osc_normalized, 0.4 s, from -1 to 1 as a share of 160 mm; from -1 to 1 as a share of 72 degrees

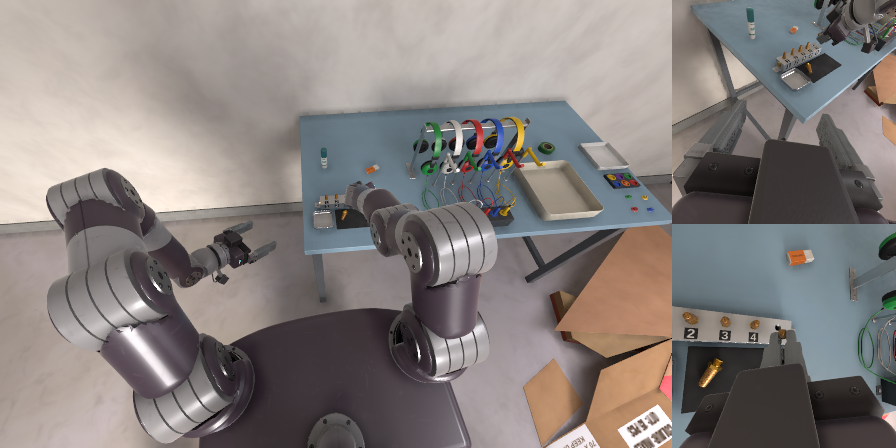R 595 -232 77, 58 -34 -74, 10 -87 48, 8. L 444 137 148, 56 -69 -45, -79 -62 -3, 94. Camera 12 -12 840, 53 -10 -84, -18 -98 0

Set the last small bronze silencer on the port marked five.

[0.077, -0.041, -0.073, 0.306, -0.100, -0.281, 0.89, 0.000, 0.000, 0.000, 0.000, 0.000, 0.000, -1.00]
